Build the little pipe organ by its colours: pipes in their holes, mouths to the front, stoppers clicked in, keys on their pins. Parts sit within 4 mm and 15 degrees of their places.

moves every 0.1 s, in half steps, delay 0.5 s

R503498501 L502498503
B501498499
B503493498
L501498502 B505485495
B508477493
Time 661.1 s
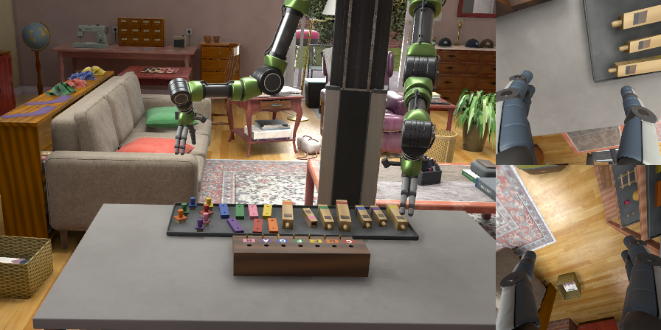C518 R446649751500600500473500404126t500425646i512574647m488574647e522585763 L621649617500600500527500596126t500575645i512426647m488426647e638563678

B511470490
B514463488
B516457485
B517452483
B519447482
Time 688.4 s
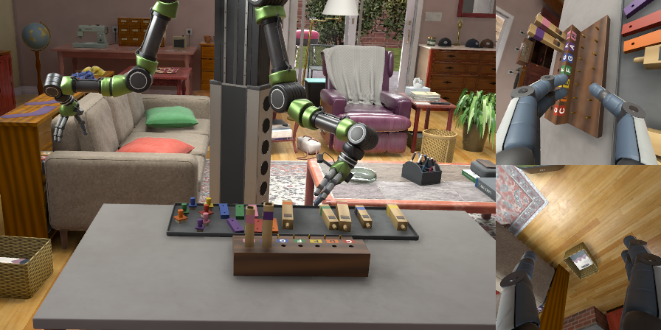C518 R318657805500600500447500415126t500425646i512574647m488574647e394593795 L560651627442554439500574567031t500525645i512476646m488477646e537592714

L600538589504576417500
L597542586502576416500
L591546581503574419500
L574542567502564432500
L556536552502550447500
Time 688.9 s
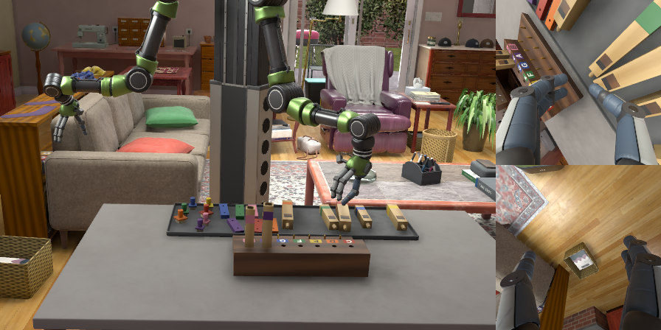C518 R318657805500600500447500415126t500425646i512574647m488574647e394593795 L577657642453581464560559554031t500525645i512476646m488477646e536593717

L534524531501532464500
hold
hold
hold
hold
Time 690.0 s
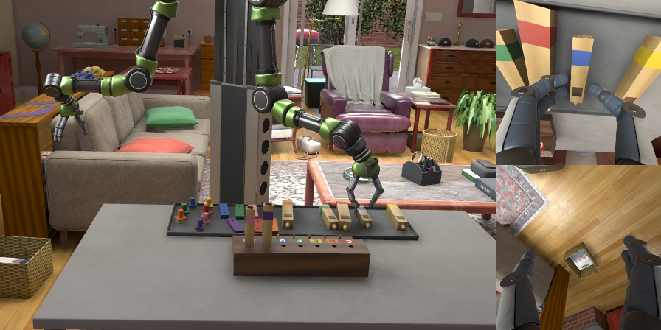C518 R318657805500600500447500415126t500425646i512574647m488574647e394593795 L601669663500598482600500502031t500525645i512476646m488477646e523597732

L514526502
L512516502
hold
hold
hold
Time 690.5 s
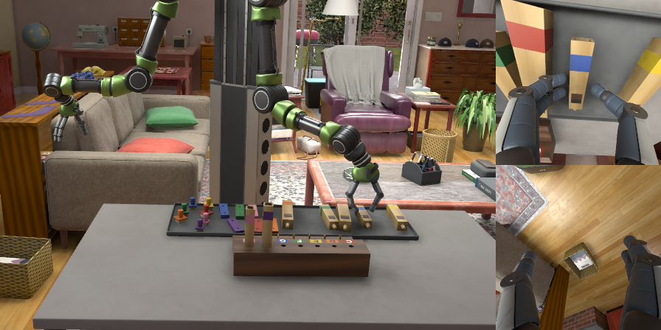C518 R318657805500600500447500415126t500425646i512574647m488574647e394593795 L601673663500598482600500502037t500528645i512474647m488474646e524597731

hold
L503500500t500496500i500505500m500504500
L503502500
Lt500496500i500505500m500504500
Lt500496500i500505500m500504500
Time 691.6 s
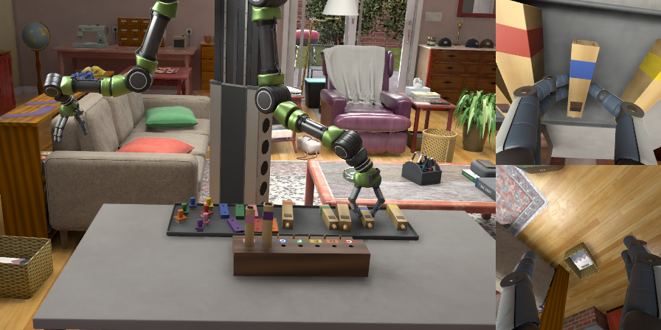C518 R318657805500600500447500415126t500425646i512574647m488574647e394593795 L603677663500598482600500502027t500523645i512480647m488479646e526597730

L460428454499458541500
L445432435498442558500
L429442423498432571500
L421448413498426577500
L417454409499424580500
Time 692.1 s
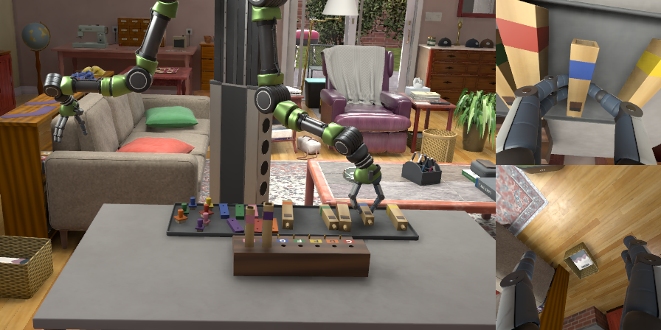C518 R318657805500600500447500415126t500425646i512574647m488574647e394593795 L602673662498598482600502504022t500520644i512481646m488480646e525597730

L414458410499422580500
L414460410499422580500
L411462410499422580500
L411464410497424581500
L411466410499424582500
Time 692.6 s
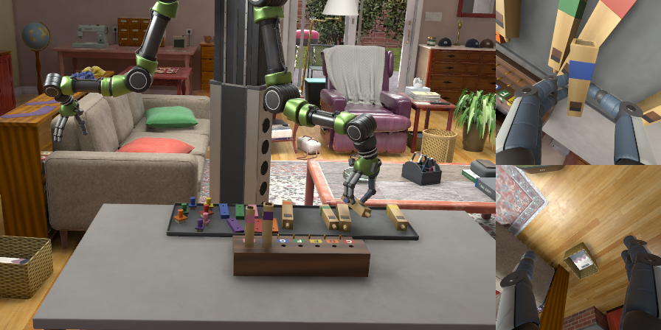C518 R318657805500600500447500415126t500425646i512574647m488574647e394593795 L591662651473593476586535536022t500520644i512481646m488480646e533595721

L411468410499422582500
L410470409499422582500
L410470409497422581500
L407470409497422581500
L407472409497422581500
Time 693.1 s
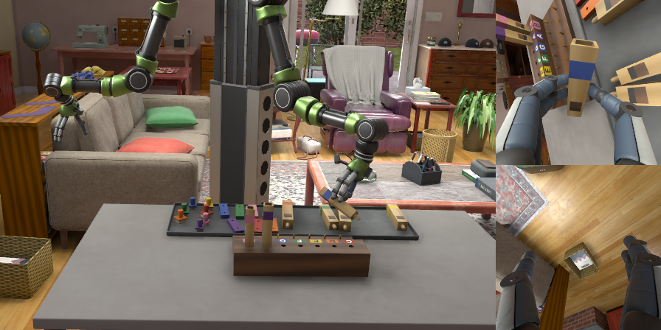C518 R318657805500600500447500415126t500425646i512574647m488574647e394593795 L572654631447568450525569568022t500520644i512481646m488480646e541591711

L405472408497420581500
L406474406497420581500
L406476406497420581500
L408478405497422581500
L414482407499424580500
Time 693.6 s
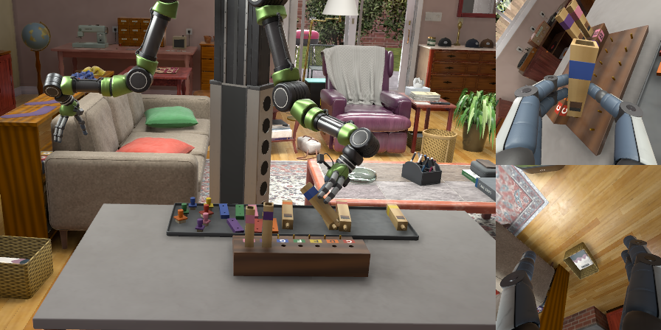C518 R318657805500600500447500415126t500425646i512574647m488574647e394593795 L555647612451540422455565561022t500520644i512481646m488480646e540590710

L429490423499436567500
L448496441500450552500
L470502464501468533500
hold
Lt500483494i500517494m500516494
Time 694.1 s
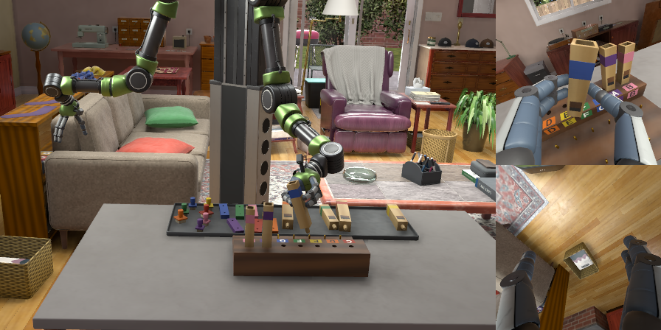C518 R318657805500600500447500415126t500425646i512574647m488574647e394593795 L537642593481519404407528524022t500520644i512481646m488480646e530593714

hold
hold
hold
L495508491502496504500
L490516481503492505500
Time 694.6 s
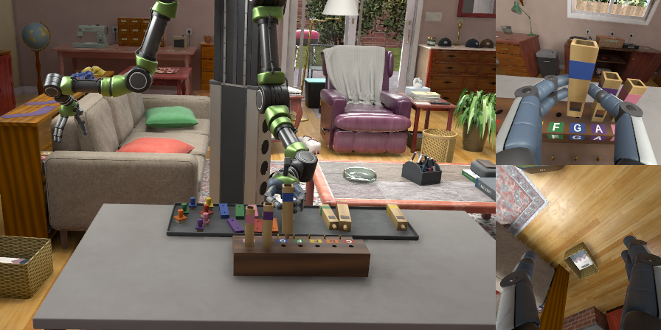C518 R318657805500600500447500415126t500425646i512574647m488574647e394593795 L529641583503517402400501497022t500520644i512481646m488480646e525594713

L488522480503492505500
L493522486502494504500
L498524496
L501524498
L502528501500500503500
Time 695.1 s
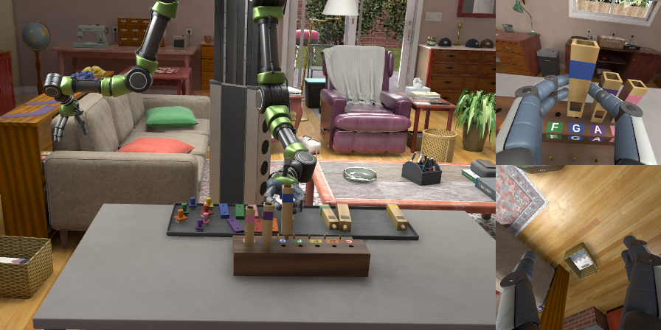C518 R318657805500600500447500415126t500425646i512574647m488574647e394593795 L529641582504518402400499496022t500520644i512481646m488480646e524594713

L502530501500500503500
hold
L503512500
hold
hold
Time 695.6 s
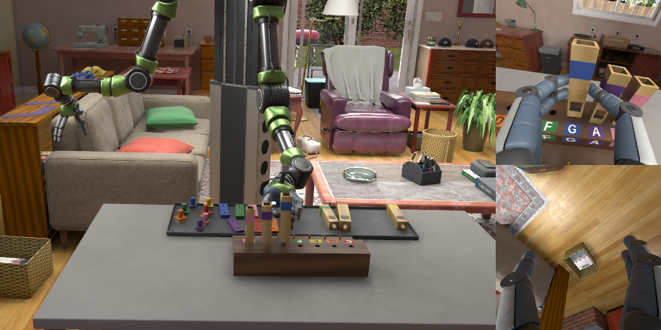C518 R318657805500600500447500415126t500425646i512574647m488574647e394593795 L528646580507519402400497493022t500520644i512481646m488480646e525593709

hold
hold
L503500503t500486495i500512496m500512496
Lt500495499i500504499m500504499
L503500505t500501500i500499500m500499500
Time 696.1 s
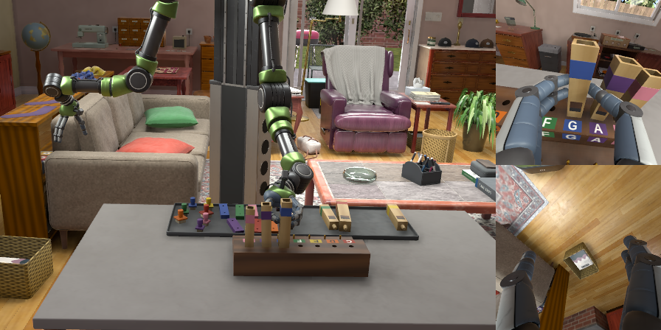C518 R318657805500600500447500415126t500425646i512574647m488574647e394593795 L528650580506519402400496493022t500520644i512481646m488480646e525591705

L502498507t500502500i500498500m500498500
L503496513t500503500i500497500m500497500
L503490521498502499500
L508486540499512489500
L514482561501526474500
L526488584502544457500i500498500m500499500
L539496600503560440500t500501500
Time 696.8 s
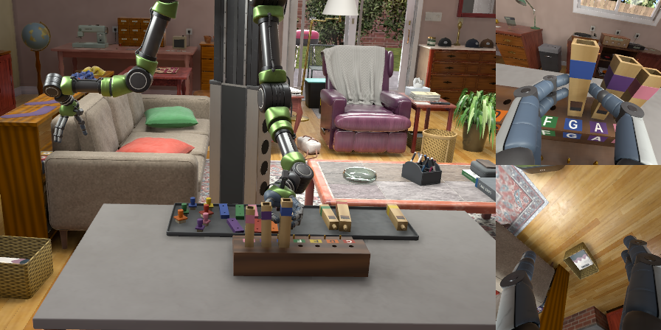C518 R318657805500600500447500415126t500425646i512574647m488574647e394593795 L528650580506519402400496493027t500523645i512479646m488478646e525591706

L549506609505570431500i500498500m500499500
L555514612506576424500m500499500
L558518611507576423500
L559518610507578423500
L559518610507578423500t500501500
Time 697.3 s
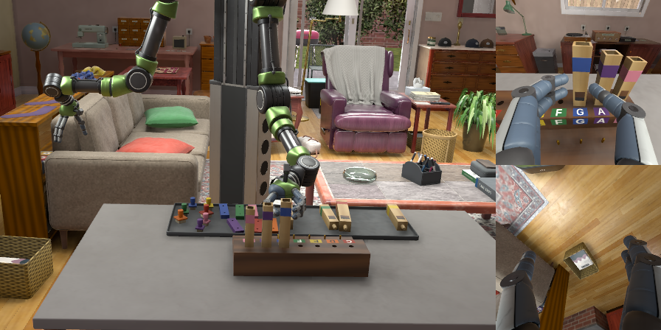C518 R318657805500600500447500415126t500425646i512574647m488574647e395593795 L530647588498519402400506503031t500524645i512477647m488477646e525594714

L558516608507578423500
L558516608507578423500
L558516606507578423500
L556518604507580423500
L555518606507580423500
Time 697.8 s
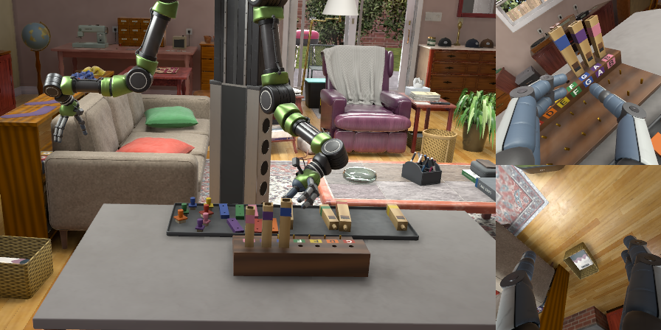C518 R318657805500600500447500415126t500425646i512574647m488574647e394593795 L539650610462533414431552550033t500525645i512475647m488475646e529595719

L553520605506580424500
L553520605505580423500
L550522605506580421500
L550522605506580421500
L549526604506580421500
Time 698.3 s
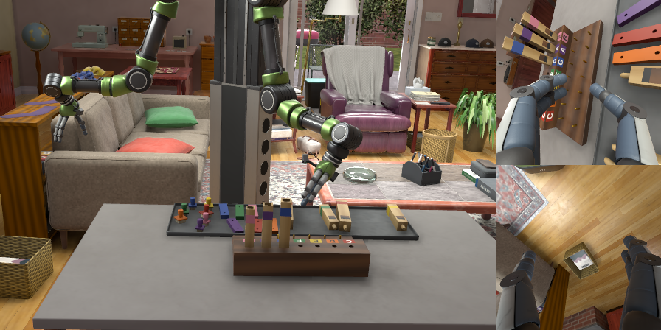C518 R318657805500600500447500415126t500425646i512574647m488574647e394593795 L549654631448560440496569572034t500526645i512475647m488475646e530595721

L549528604506580421500
L546534601506580421500
L544538597506578424500
L535536579504566436500
L525532557503552450500
